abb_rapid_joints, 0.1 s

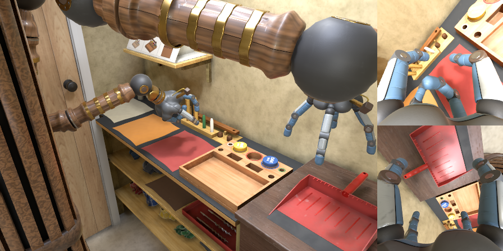R joints 77 80 -100 105 78 -83 -81, 597 -493 1075, 0 0 -100, -35 94 0, 195, tips 0 -110 179, 109 0 179, 0 109 179, -109 0 179. L joints -13 -18 -7 126 -11 -63 105, 568 98 947, 70 -9 -71, -10 -99 3, 73, tips 0 45 179, 50 0 179, 0 -47 179, 26 0 114. Torso joints 521. Base. Camera -171 -857 1531, 54 71 -46, 78 -63 -5
T_ROB_R: MoveAbsJ [77.0,80.1,-99.5,105.3,77.9,-83.5,-80.7], vmax, fine, tool0;
T_ROB_R: g_MoveTo 195.4;
T_ROB_R: Set_thumb [0.0,-109.6,178.9];
T_ROB_R: Set_index [109.4,0.0,179.0];
T_ROB_R: Set_middle [0.0,109.4,179.0];
T_ROB_R: Set_ring [-109.4,0.0,179.0];
T_ROB_L: MoveAbsJ [-13.1,-17.8,-6.7,125.5,-11.1,-63.4,104.7], vmax, fine, tool0;
T_ROB_L: g_MoveTo 72.8;
T_ROB_L: Set_thumb [0.0,45.2,179.1];
T_ROB_L: Set_index [49.6,0.0,178.9];
T_ROB_L: Set_middle [0.2,-47.2,179.0];
T_ROB_L: Set_ring [26.0,0.0,113.7];
Set_torso [521.0];
Set_base [0.0,0.0,0.0];

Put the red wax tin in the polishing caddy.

T_ROB_L: MoveAbsJ [-10.6,-20.0,-4.7,126.7,-11.8,-62.3,105.5], vmax, fine, tool0;
T_ROB_L: g_MoveTo 72.4;
T_ROB_L: Set_thumb [0.0,45.1,178.7];
T_ROB_L: Set_middle [0.2,-47.1,179.4];
T_ROB_L: Set_ring [26.1,0.0,113.7];
Set_base [0.0,0.1,0.0];
